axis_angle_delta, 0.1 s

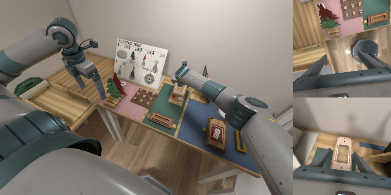R 816 155 58, 59 8 -80, 13 -99 0, 95. L 325 461 262, 0 0 -100, 0 -100 0, 128. Base. Camera 122 44 670, 56 33 -76, 51 -86 0

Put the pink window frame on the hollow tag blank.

right position: 0.5 -0.1 -0.1; rotation: 0.09 -0.84 0.53 0.3
left position: 0.0 0.0 0.0
base: 0.0 0.0 0.0
